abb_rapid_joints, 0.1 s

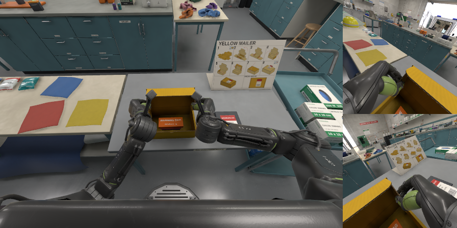R joints 48 38 -77 129 -6 -98 147, 476 -105 980, 64 43 -63, 57 -82 2, 1, tips 17 44 122, 19 62 126, 4 57 124, -12 51 120, -27 56 110. L joints 10 7 -36 127 -36 -90 106, 476 105 982, 70 -34 -63, -46 -89 -3, 0, tips 16 -46 122, 18 -62 125, 3 -58 124, -12 -52 119, -27 -56 109. Torso joints 471. Base. Head 0 54. Camera 95 -1 1430, 59 0 -81, 0 -100 0
T_ROB_R: MoveAbsJ [47.7,37.6,-76.7,128.9,-6.0,-97.9,147.0], vmax, fine, tool0;
T_ROB_R: g_MoveTo 0.7;
T_ROB_R: Set_thumb [16.6,43.7,122.1];
T_ROB_R: Set_index [19.3,61.8,125.9];
T_ROB_R: Set_middle [4.1,57.1,123.6];
T_ROB_R: Set_ring [-12.4,51.0,120.1];
T_ROB_R: Set_little [-27.1,56.4,109.6];
T_ROB_L: MoveAbsJ [10.0,7.3,-36.2,126.6,-35.7,-89.9,106.0], vmax, fine, tool0;
T_ROB_L: g_MoveTo 0.0;
T_ROB_L: Set_thumb [16.0,-45.7,121.7];
T_ROB_L: Set_index [17.8,-61.6,125.2];
T_ROB_L: Set_middle [3.3,-58.3,124.4];
T_ROB_L: Set_ring [-12.2,-51.9,119.4];
T_ROB_L: Set_little [-27.3,-56.0,109.3];
Set_torso [471.2];
Set_base [0.0,0.0,0.0];
Set_head [-0.1,54.1];

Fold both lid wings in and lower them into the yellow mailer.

T_ROB_R: MoveAbsJ [46.6,37.7,-78.4,129.3,-9.7,-96.3,148.1], vmax, fine, tool0;
T_ROB_R: g_MoveTo 0.0;
T_ROB_R: Set_thumb [11.9,66.3,109.8];
T_ROB_R: Set_index [19.8,35.3,114.3];
T_ROB_R: Set_middle [4.9,49.3,119.9];
T_ROB_R: Set_ring [-12.4,49.4,120.1];
T_ROB_R: Set_little [-27.2,56.4,109.6];
T_ROB_L: MoveAbsJ [8.9,9.4,-38.0,127.0,-36.0,-87.3,108.9], vmax, fine, tool0;
T_ROB_L: Set_thumb [13.4,-69.2,108.0];
T_ROB_L: Set_index [20.1,-35.8,114.4];
T_ROB_L: Set_middle [4.7,-49.6,120.9];
T_ROB_L: Set_ring [-12.2,-51.7,119.4];
T_ROB_L: Set_little [-27.1,-56.6,109.3];
Set_base [0.1,-0.1,0.0];
